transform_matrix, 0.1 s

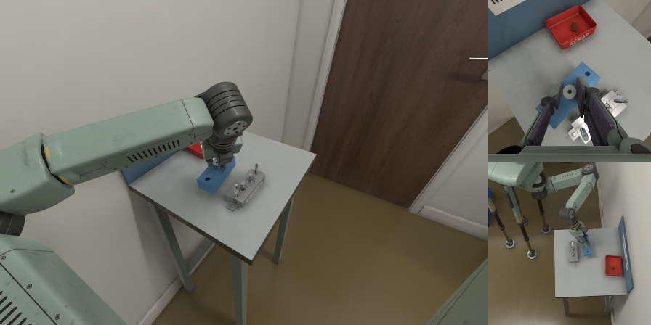R 661 -213 99, 54 -10 -83, -19 -98 0, 25. Base. Camera 230 -44 460, 67 -40 -63, -51 -86 0
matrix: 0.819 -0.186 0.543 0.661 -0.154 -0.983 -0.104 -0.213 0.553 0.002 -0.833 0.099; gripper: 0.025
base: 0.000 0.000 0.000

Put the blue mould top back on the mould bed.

matrix: 0.805 -0.246 0.539 0.648 -0.208 -0.969 -0.131 -0.227 0.555 -0.007 -0.832 0.138; gripper: 0.000
